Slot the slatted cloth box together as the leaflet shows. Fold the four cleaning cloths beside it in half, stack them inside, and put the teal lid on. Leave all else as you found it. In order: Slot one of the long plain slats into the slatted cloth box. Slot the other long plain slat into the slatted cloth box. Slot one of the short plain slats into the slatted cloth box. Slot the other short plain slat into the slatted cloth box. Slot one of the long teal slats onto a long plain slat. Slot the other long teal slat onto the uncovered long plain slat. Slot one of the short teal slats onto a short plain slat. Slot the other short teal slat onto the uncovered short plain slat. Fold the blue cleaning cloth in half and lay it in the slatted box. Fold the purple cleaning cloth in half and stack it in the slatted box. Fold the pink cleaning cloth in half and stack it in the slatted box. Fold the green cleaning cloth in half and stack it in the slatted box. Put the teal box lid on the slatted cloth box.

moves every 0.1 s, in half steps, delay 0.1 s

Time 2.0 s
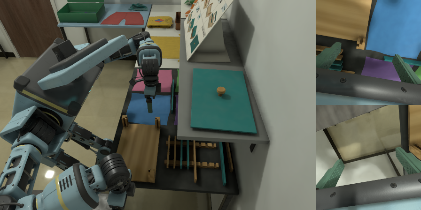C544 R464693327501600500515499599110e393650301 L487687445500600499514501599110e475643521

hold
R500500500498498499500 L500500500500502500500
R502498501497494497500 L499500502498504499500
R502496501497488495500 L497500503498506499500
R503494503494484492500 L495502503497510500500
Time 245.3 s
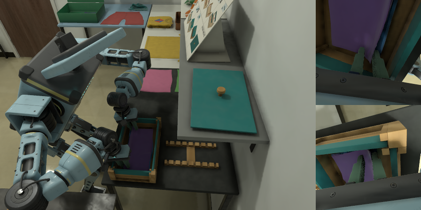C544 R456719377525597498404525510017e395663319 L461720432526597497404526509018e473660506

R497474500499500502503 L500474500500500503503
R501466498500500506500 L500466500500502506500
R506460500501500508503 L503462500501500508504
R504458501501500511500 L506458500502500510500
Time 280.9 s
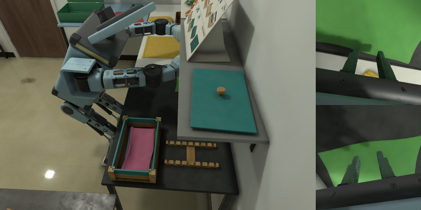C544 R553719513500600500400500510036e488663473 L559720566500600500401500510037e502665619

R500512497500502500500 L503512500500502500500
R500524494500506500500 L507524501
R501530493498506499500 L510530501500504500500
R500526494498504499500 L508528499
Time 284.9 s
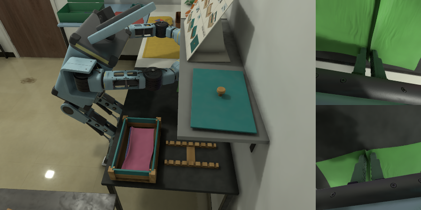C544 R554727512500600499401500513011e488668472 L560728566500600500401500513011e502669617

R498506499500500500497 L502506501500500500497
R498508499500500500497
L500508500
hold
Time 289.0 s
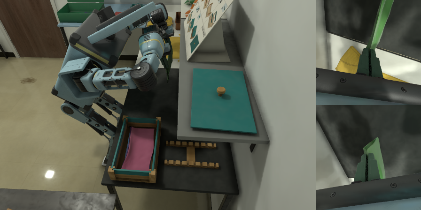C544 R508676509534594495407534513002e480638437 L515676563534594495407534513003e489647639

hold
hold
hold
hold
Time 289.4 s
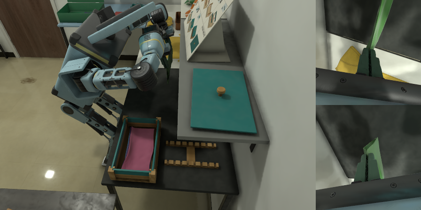C544 R508676509534594494407534513002e480638437 L515677563534594495407534513003e489647639

hold
hold
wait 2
B499497500
B498493500
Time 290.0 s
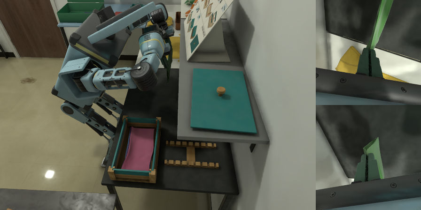C544 R508676509534594494407534513002e480638437 L515677563534594495407534513003e489647639

L498500499502500501500 B496489500
B495485500
B494480500
B493476500
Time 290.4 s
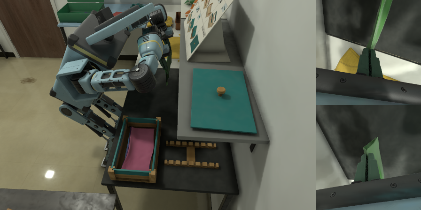C544 R506676505534594494407534513002e478638433 L513677559533594496407533513003e487647635

B491474500
B490471500
B490468500
B489466499
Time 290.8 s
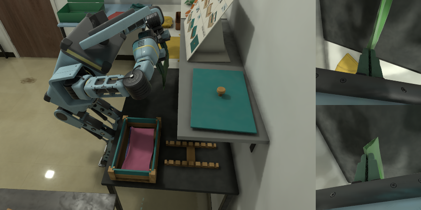C544 R501676494534594494407534513002e473638422 L508677548533594496407533513003e482647624

B489465499
B488464500
B488463500
B488463500
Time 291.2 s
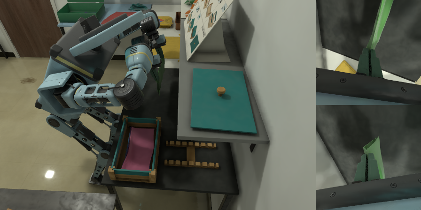C544 R494676479534594494407534513002e466638408 L500677533533594496407534513003e475647609

B489464500
B489465500
R500500500 B489466500
B489468500
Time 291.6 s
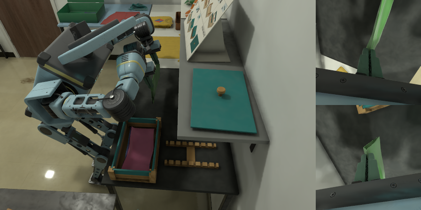C544 R486676464534594495407534513002e458638392 L493677517533594496407534513003e467647594

B490471500
B492474499
B493477499
B494480500
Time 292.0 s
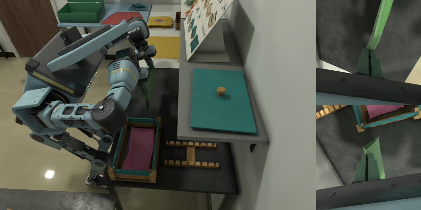C544 R479676451534594495407534513002e452638380 L487677505533594496407534513003e461647581

B495484500
B496489500
B498494500
hold
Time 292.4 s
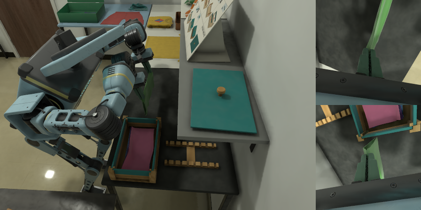C544 R476676444534594495407534513002e448638373 L483677498533594496407534513003e458647574

hold
hold
hold
hold
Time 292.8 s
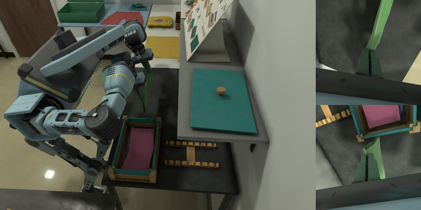C544 R476676444534594494407534513002e448638372 L483677498533594496407534513003e458647574

hold
hold
hold
hold
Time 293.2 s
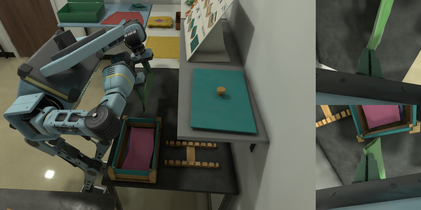C544 R476676444534594494407534513002e448638372 L483677498533594496407534513003e458647574

R501500490 L501500490
R503500479e487492478 L503500479
R506500463e479488463 L505500464
R505498451502498501500e476494455 L504498453500498500500
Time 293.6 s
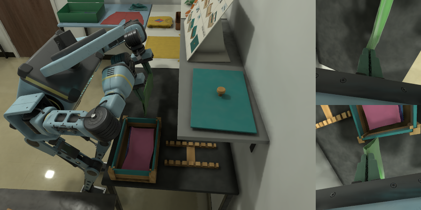C544 R477676441534594494407534513002e447637370 L484677495533594496407533513003e459647572

R509496441 L506496441e522470450
R510500434499498502500 L507498434500498500500e520462443
R508498433499496502500 L507498434500498500500
R510498434 L507500434499498502500
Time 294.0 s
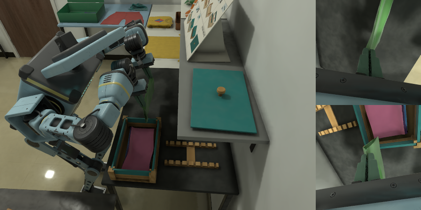C544 R478676429533594495407533512002e441638359 L485676483533594496406533512003e465642561

R511500433502498501500 L507500434499498502500
R509500431 L507500434500498500500
R508498433 L505498433500498500500
R505498433499498502500 L504498432
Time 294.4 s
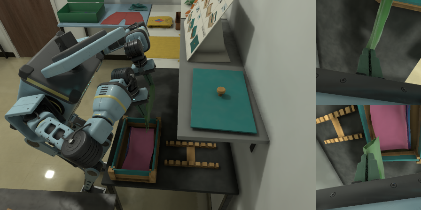C544 R480676414532595497406533510002e434642347 L486676468532595497406533510003e469640546

R504500432e459510456 L503500433
R504502432500500503500e459506462 L500502433499500502500
R503502433 L500502433500500503500
R501502432 L500502433
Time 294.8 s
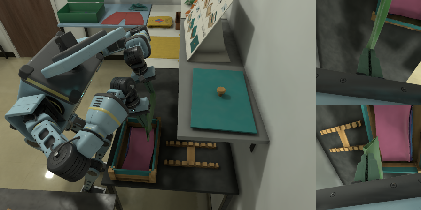C544 R481676399531595497406532509002e426644338 L487676453532595497406532510003e472639531

R502502430500500503500 L498502432e496490435
R503500433 L498502435499500502500
R502500440 L500500442
R502502449499500502500 L499502449500500503500
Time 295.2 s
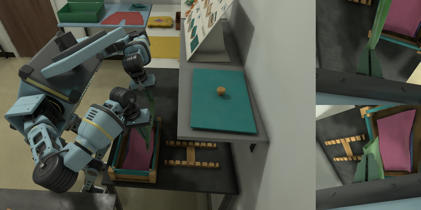C544 R481676384530595497405530509002e417647331 L486677438530595497405530510003e471637516

R500502460 L499502462
R500500473 L500502473
R501500487 L501500487
R501500496
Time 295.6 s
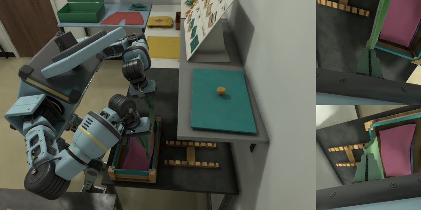C544 R481677375529596497405529509002e412649328 L486677429529596497405529510003e470637507

hold
hold
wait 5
R500506500 L500506500
R500512500 L502512501
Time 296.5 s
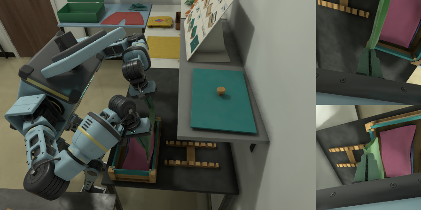C544 R482677374529596497405529509002e412649328 L486677429529596497405529510003e469637507

R500520500 L502520501
R500528500502500501500 L500526503
R500534500 L500534503
R501540498 L502540501500498503500
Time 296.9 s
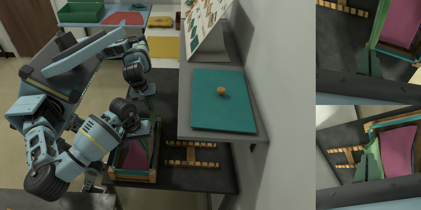C544 R482681374529596497405529509002e412651327 L486681429529596497405529510003e470639508

R503542500500502503500e497508497 L503542500
R501542498 L503542500500500503500
R494534500 L493536502
R483530501 L485530502
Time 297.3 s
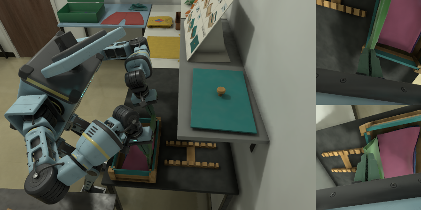C544 R482690374528596497404528510002e411654327 L487690429528596497404528509003e472644508

R477526502 L479526503
R476526500 L476526503
R475526502500500503500 L475528502
R473528503 L473528503500500503500
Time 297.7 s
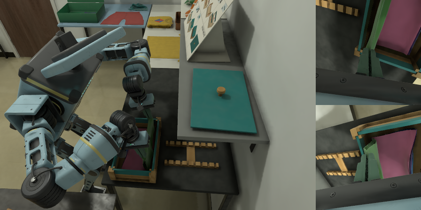C544 R478696375528596497405528510002e408656325 L483697430528596497404528509003e472647509

R472528502500500503500 L473526503
R472526502 L473526503
R472526502 L470528503502500501500
R472526502 L470528503
